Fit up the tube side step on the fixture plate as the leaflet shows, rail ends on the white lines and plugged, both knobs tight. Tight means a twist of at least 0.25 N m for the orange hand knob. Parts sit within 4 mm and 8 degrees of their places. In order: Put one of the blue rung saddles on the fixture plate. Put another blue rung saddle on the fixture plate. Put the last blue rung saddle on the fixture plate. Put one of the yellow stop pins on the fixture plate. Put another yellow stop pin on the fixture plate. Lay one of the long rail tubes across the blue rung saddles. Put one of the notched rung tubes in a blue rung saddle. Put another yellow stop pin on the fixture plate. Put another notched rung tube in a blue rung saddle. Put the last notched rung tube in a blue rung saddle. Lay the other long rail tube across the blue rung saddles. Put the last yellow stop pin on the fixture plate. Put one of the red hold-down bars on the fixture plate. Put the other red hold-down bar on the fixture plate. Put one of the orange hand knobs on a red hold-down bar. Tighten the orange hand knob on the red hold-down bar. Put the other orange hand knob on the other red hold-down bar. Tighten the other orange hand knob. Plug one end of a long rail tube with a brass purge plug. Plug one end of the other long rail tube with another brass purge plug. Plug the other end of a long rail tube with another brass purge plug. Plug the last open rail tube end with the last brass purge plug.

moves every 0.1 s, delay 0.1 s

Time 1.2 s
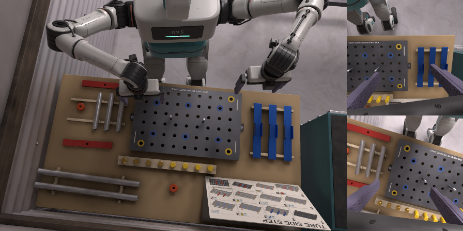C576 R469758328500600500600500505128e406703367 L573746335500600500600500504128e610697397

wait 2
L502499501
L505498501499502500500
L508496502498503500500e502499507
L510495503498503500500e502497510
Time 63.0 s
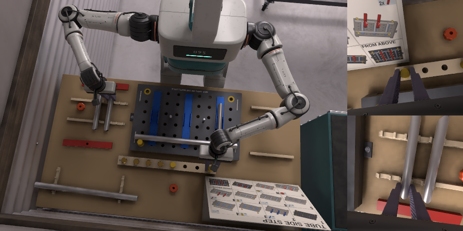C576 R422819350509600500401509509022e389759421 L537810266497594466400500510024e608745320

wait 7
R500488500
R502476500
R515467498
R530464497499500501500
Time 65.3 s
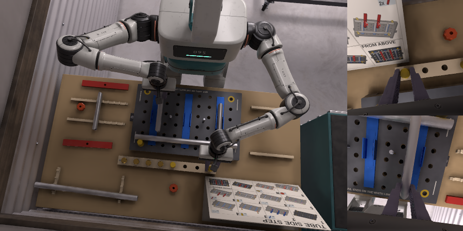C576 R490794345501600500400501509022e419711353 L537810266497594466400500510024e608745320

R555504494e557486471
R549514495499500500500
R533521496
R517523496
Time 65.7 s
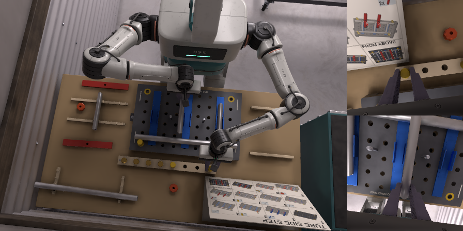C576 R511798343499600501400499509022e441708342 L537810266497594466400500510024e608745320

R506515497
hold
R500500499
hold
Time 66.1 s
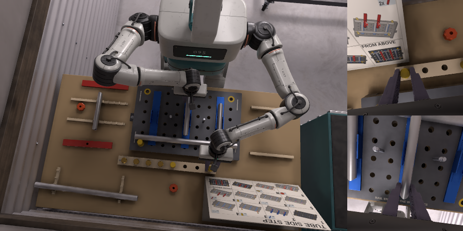C576 R514803343500600500400500509022e443709340 L537810266497594466400500510024e608745320

R500501500
R500507500
R500513500
R500516500
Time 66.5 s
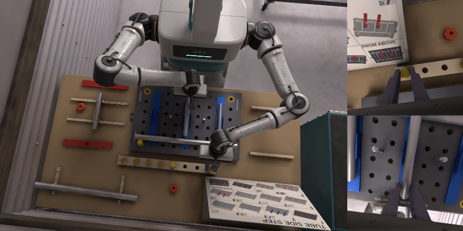C576 R514806343500600500400500509022e444711339 L537810266497594466400500510024e608745320

R500516499
R500511497
R500506494
R499503492
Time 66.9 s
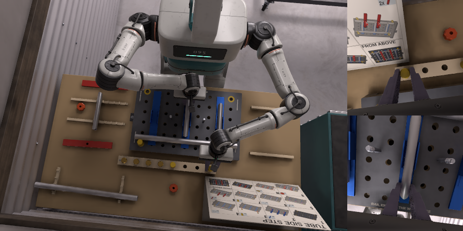C576 R514811341500600500400500509022e445713337 L537810266497594466400500510024e608745320

R498500491
R498499494499501501500
hold
R499500499
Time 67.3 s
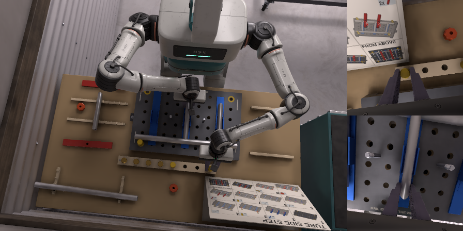C576 R514811339500600500400500509022e444714337 L537810266497594466400500510024e608745320

hold
R499500499500500500520
hold
hold
hold
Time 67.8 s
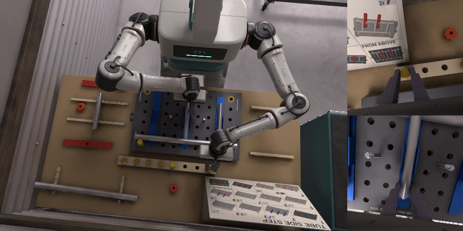C576 R513811339500600500400500509042e444714337 L537810266497594466400500510024e608745320

hold
hold
R500498500
R500488500
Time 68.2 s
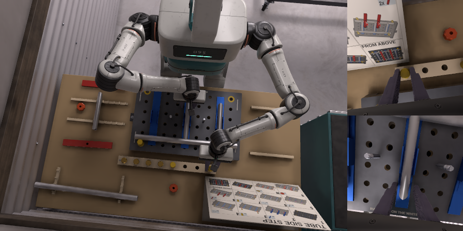C576 R513811339500600500400500509042e444714337 L537810266497594466400500510024e608745320

R498478501
R487475502
R473478504
R459486505500500499500
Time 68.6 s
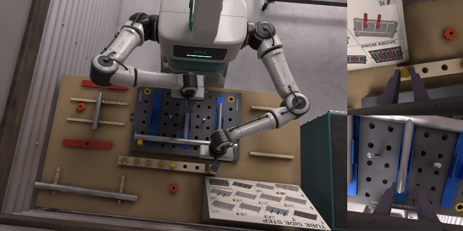C576 R508802340500600500400500509042e436710342 L537810266497594466400500510024e608745320

R450494506
R446500507500500499500e444510535
R446502507500500499500e446515540
R446503507e448522544
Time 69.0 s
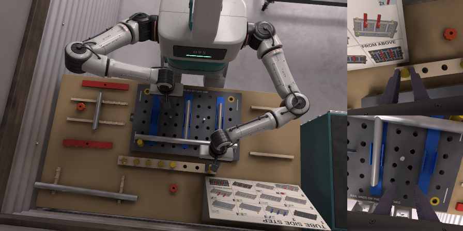C576 R485800342503600499400503509042e412715357 L537810266497594466400500510024e608745320

R446504506500500499500e452527550
R446504506
R446504507500500500500
R446504507500500500500
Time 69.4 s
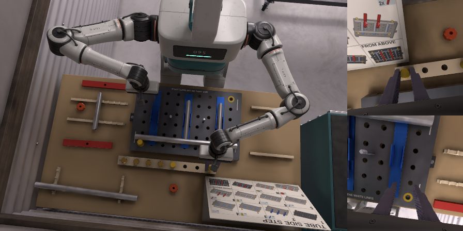C576 R462802345505600499401505509042e392729381 L537810266497594466400500510024e608745320

R445504506
R445504506500500500500
R445504506
R445504506501501500500
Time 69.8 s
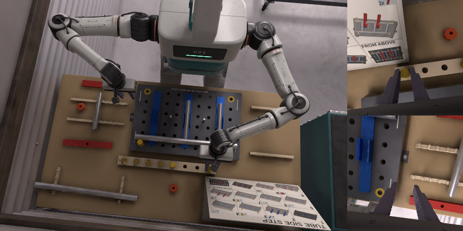C576 R439803348507600498401508509042e386749406 L537810266497594466400500510024e608745320

R445504506501501500500e505534536
R445504507500500500500e507529532
R447504507e507517526
R455503506501500501500e505506518
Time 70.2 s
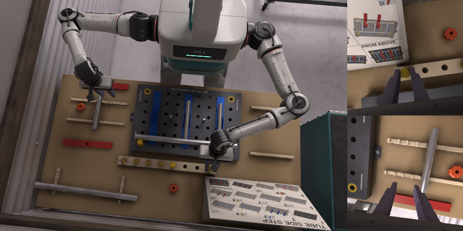C576 R416805351509600499401509509042e389761421 L537810266497594466400500510024e608745320

R467502503e502498512
R481501501
hold
R499499499
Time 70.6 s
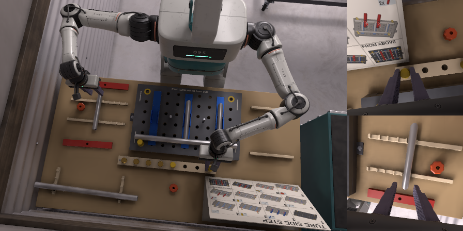C576 R407806352509600499401509509042e390760424 L537810266497594466400500510024e608745320

hold
R500502500
R500510500
R501518500
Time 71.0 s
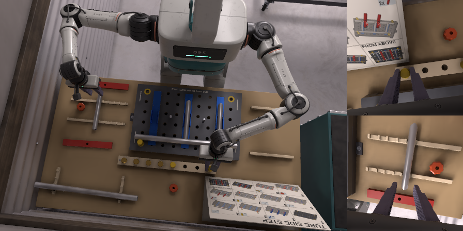C576 R407807352508600499401508509042e390760424 L537810266497594466400500510024e608745320

R501523500
R502524500
R502520500
R501514500499500500460
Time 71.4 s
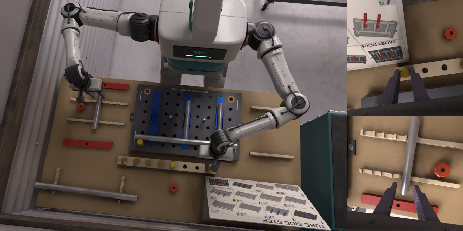C576 R408816352509600500401508509042e390760425 L537810266497594466400500510024e608745320

R500508500499500500460
R500504500500500500460
hold
hold
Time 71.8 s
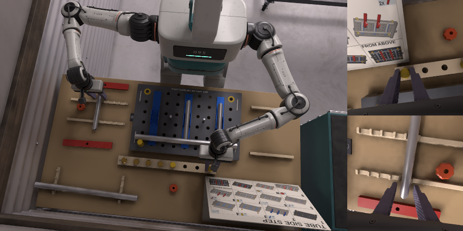C576 R408819352508600499401509509034e391760426 L537810266497594466400500510024e608745320

R500500500500500500477
hold
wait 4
R500491500
R503482500e500504496
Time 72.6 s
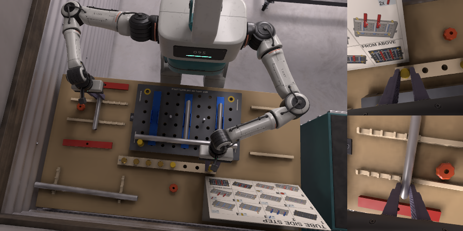C576 R408818352508600500401508509022e390760426 L537810266497594466400500510024e608745320

R515480498e498501492
R528482497499500501500
R540486497
R548489495500500501500
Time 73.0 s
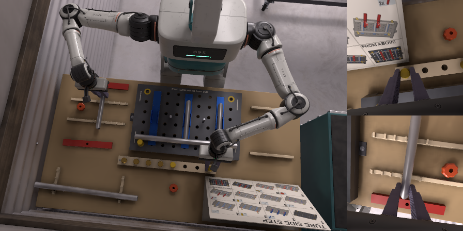C576 R419811351507600499401507510022e389758421 L537810266497594466400500510024e608745320

R551491495500500501500
R552492495500500501500
R552493495500500501500
R552493495500500501500e503467446
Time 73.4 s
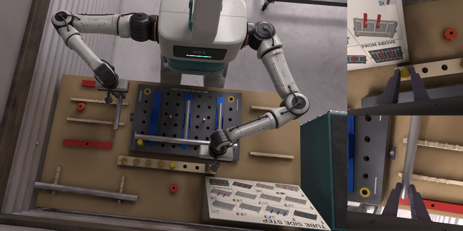C576 R438808349504600500401504510022e386750408 L537810266497594466400500510024e608745320

R552493495500500501500e509461443
R551493495499500501500e517462441
R551493496499500501500e526464440
R550493496500500501500e532467442
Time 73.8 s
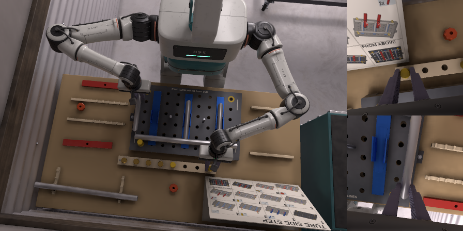C576 R463805347500600500400500509022e394730376 L537810266497594466400500510024e608745320

R541494495e530475456
R530496496
R516497498
R506498499
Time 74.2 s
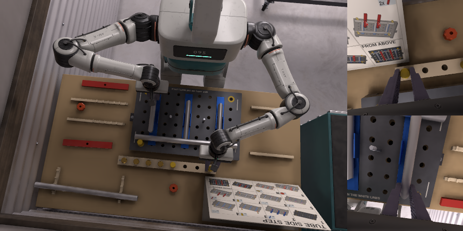C576 R476803346500600501400500509022e404723362 L537810266497594466400500510024e608745320

hold
hold
R500507499
R500514499
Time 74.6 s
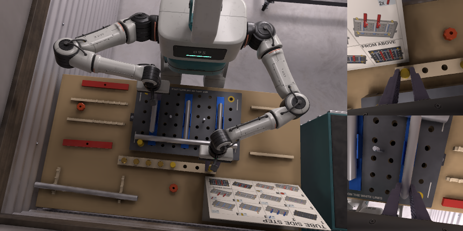C576 R477803346500600500400500510022e404723362 L537810266497594466400500510024e608745320

R499517500499500500500
R500515499
R500511497
R499506494
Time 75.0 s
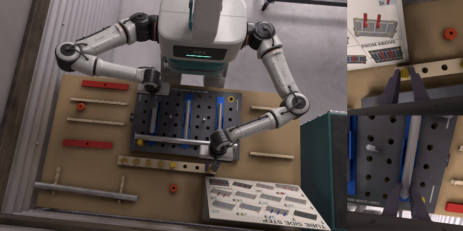C576 R477811346500600500400500509022e404726359 L537810266497594466400500510024e608745320

R499503492
R498501491
hold
R499499498
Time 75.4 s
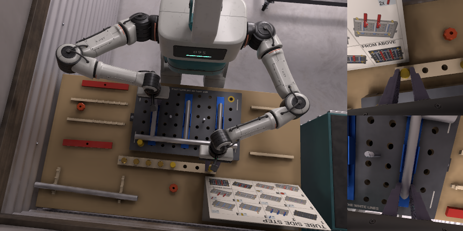C576 R476812343501600500400501509022e404727359 L537810266497594466400500510024e608745320

hold
hold
R499500499500500501520
hold
hold
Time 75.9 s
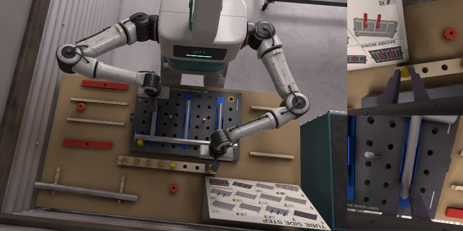C576 R476812343500600501400500509022e405727358 L537810266497594466400500510024e608745320

hold
hold
hold
hold
hold
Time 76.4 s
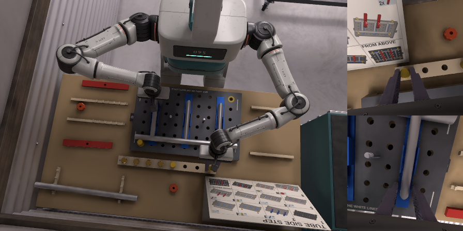C576 R476812342500600500400500509042e405727358 L537810266497594466400500510024e608745320

hold
hold
R500494500
R500484500
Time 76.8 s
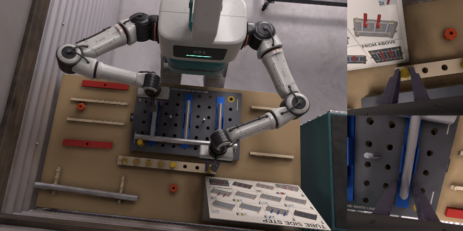C576 R476811342500600500400500509042e405727358 L537810266497594466400500510024e608745320

R497480496500499500500
R491482488500498500500
R482487476500492502500e495497508
R472491463500484505500e497499504
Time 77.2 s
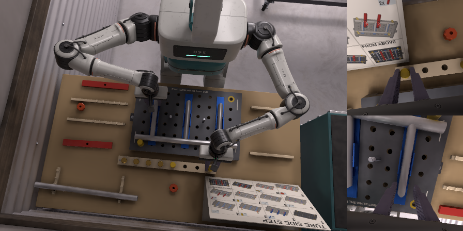C576 R472803337499600500400499503042e403725362 L537810266497594466400500510024e608745320

R465495454499479507500e498503501
R461498450499476507500e499505499
R460498448498475507500e501504497
R461498447497474507500e501504496
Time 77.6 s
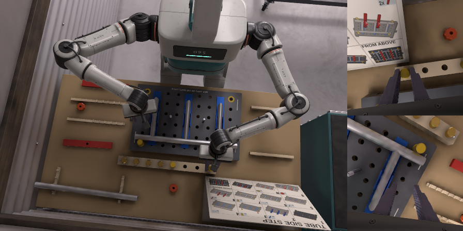C576 R456801316490599497405490470042e402726362 L537810266497594466400500510024e608745320

R461499447496474507497e501505496
R461499447495474507500e502504496
R462498446494474507500e502503496
R463498445494474506500
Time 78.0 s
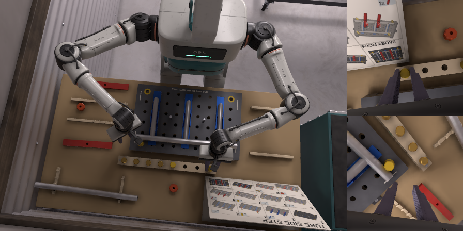C576 R439801293484598486425479438039e403728360 L537810266497594466400500510024e608745320

R463498445494474506500
R463498445493474505500
R465498445492474504500
R465499445492474504500
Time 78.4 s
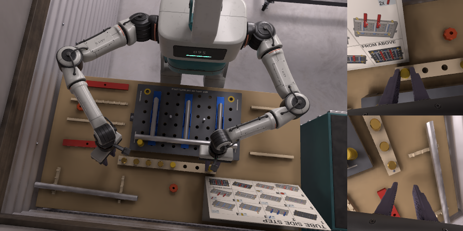C576 R424800270485595472455469416039e404732358 L537810266497594466400500510024e608745320

R466502446492475503500
R467506449492477502500
R474512459494482502500
R484517473496490501500
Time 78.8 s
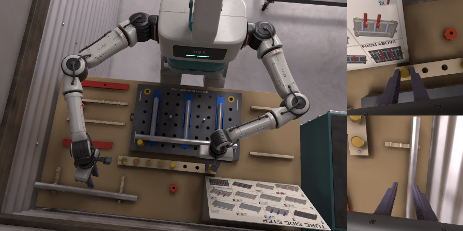C576 R410803249494592461485460410039e408738351 L537810266497594466400500510024e608745320

R493515486497496501500
hold
R500501498
hold
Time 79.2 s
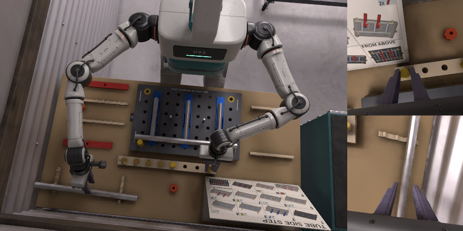C576 R408806246494591458489458410039e409741349 L537810266497594466400500510024e608745320

hold
R500509496
R499518492
R499522489
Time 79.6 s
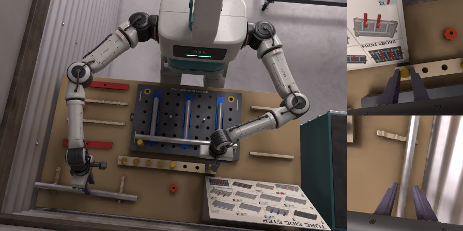C576 R408810244494591458489458410039e411743347 L537810266497594466400500510024e608745320

R499522489
R500518491
R499513494500500500461
R499507496
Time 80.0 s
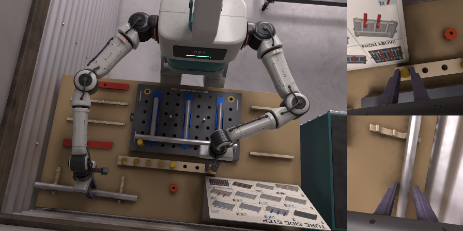C576 R407818240494591458488458410039e415747343 L537810266497594466400500510024e608745320

R500503498
hold
hold
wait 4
R500499501
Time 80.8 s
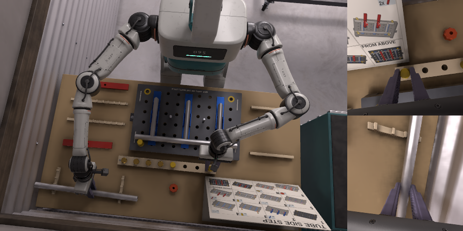C576 R407819240494591458489458410025e416749342 L537810266497594466400500510024e608745320

hold
hold
hold
R500488501
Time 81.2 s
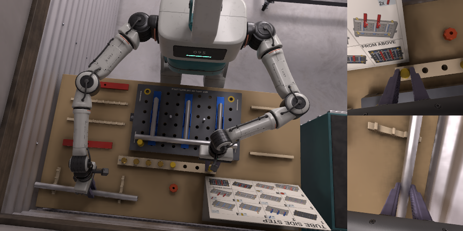C576 R407819240494591458489458410025e416748342 L537810266497594466400500510024e608745320

R502476502
R511468509500500500500e490476511
R523468521501500500500e482474519
R532475531503500500500e481477522
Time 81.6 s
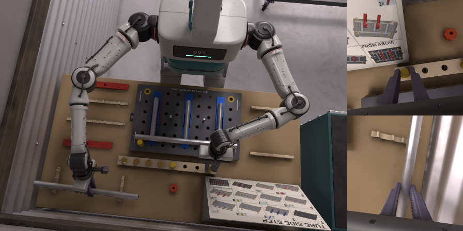C576 R412808244494591459488459410025e411741347 L537810266497594466400500510024e608745320

R539482537504499499500
R542489540505499499500
R542491540505499499500
R542493540505499500500
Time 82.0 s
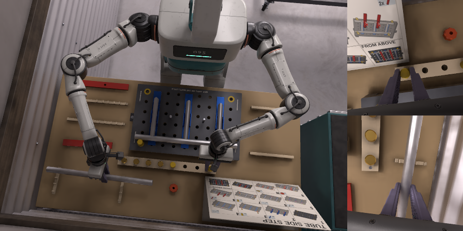C576 R427803259495593464488464408025e406735353 L537810266497594466400500510024e608745320

R543492540505499500500
R543492540505499499500
R543492540505499499500
R542493540505499499500e504488500
